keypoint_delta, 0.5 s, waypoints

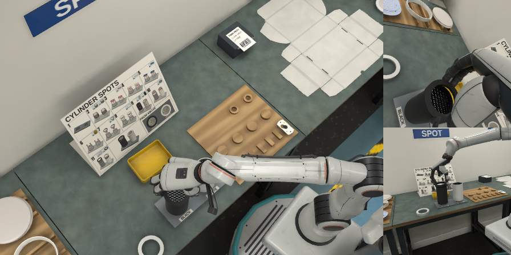R 8 1386 452, 2 100 8, -99 1 13, 83, tips 22 13 177, 34 118 178, 9 118 178, -15 61 79, -31 60 72. Base. Camera 1566, 4 89 45, 100 -4 0

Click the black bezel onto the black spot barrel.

R501507501484500505514499501t502529497i499485499m500486498r500500500l501500500 B500500500
